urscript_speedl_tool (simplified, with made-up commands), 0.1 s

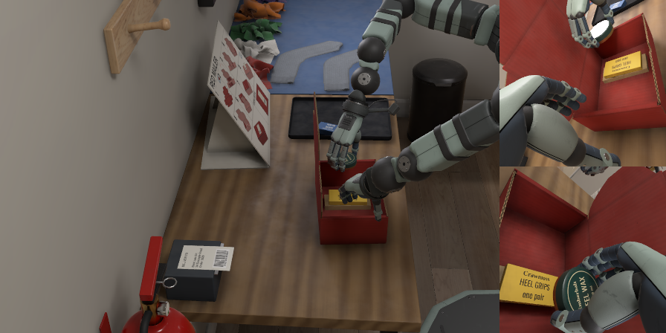R 193 984 1440, 0 100 1, -60 1 -80, 53, tips 13 8 104, 18 72 106, 3 74 105, -11 71 103. L 206 955 1219, 11 98 15, 55 7 -83, 69, tips 12 2 105, 17 -80 106, 3 -80 105, -10 -81 102. Base. Camera 1105, -3 57 82, 100 5 0

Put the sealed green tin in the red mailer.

right: speedl(in_tool([0.109, 0.163, 0.015, 0.00, 0.00, 0.00]), a=5)
right: rq_move(135)
right: set_thumb([0.000, 0.000, 0.000])
right: set_index([0.000, 0.000, 0.000])
right: set_middle([0.000, 0.000, 0.000])
right: set_ring([0.000, 0.000, 0.000])
left: speedl(in_tool([0.000, 0.000, 0.000, 0.00, 0.00, 0.00]), a=5)
left: rq_move(35)
left: set_thumb([0.000, 0.000, 0.000])
left: set_index([0.000, 0.000, 0.000])
left: set_middle([0.000, 0.000, 0.000])
left: set_ring([0.000, 0.000, 0.000])
set_base([0.000, 0.000, 0.00])
